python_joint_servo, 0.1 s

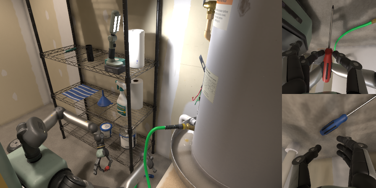R joints 35 16 -4 67 -51 -75 -30, 706 -315 85, 35 -8 -93, 20 98 -1, 42, tips 0 -31 145, 23 29 147, 0 29 147, -23 29 146. L joints 98 19 -109 101 -39 30 -25, 408 -107 253, -37 -54 -75, 88 -47 -9, 21, tips 0 19 144, 23 -77 145, 0 -19 146, -23 -78 145. Torso joints 25. Camera -194 -815 1355, 73 49 -48, 55 -83 0
right.servo_j([0.610, 0.278, -0.064, 1.165, -0.885, -1.305, -0.519])
right.gripper.move(0.042)
right.move_thumb(0.000, -0.031, 0.145)
right.move_index(0.023, 0.029, 0.147)
right.move_middle(0.000, 0.029, 0.147)
right.move_ring(-0.023, 0.029, 0.146)
left.servo_j([1.703, 0.337, -1.895, 1.769, -0.681, 0.522, -0.432])
left.gripper.move(0.021)
left.move_thumb(0.000, 0.019, 0.144)
left.move_index(0.023, -0.077, 0.145)
left.move_middle(0.000, -0.019, 0.146)
left.move_ring(-0.023, -0.078, 0.145)
torso.move(0.025)

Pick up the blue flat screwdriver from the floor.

right.servo_j([0.659, 0.271, -0.091, 1.098, -0.965, -1.328, -0.809])
right.move_ring(-0.023, 0.028, 0.146)
left.gripper.move(0.006)
left.move_thumb(0.000, -0.009, 0.129)
left.move_middle(0.000, 0.021, 0.121)
